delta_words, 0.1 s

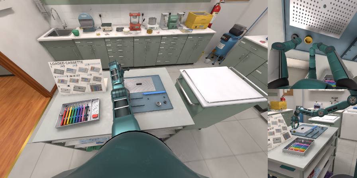R -131 624 598, 0 100 0, -14 0 -99, 25, tips 0 -44 153, 8 4 153, -8 5 153. Base. Camera 693, 0 78 63, 100 0 0

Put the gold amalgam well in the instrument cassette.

R left 1 down 9 near 2 tipaway 0 close 1t500500500i499500499m501500500
